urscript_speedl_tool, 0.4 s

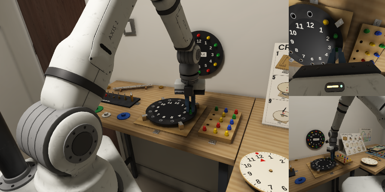R 131 421 716, -1 100 0, 95 0 -31, 9. Base. Camera 475, -6 43 90, 99 13 0

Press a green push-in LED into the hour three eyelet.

speedl(in_tool([-0.003, 0.000, 0.036, 0.00, 0.00, 0.00]), a=5)
rq_move(255)
set_base([0.000, 0.000, 0.000])
